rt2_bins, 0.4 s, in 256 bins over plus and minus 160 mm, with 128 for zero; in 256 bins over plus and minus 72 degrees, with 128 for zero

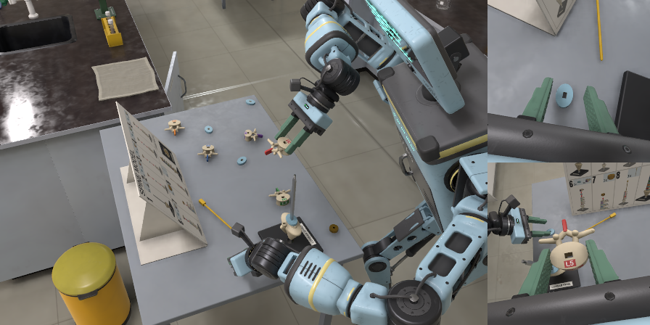R 473 18 308, 64 22 -74, 33 -94 1, 45. L 606 169 56, 32 -60 -74, -88 -47 0, 43. Base. Camera 633 898 1057, -5 -74 -67, -100 8 -2

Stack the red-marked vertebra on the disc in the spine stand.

0 123 155 127 128 128 128 173 128 128 128 128 128 128 156 128 128 128
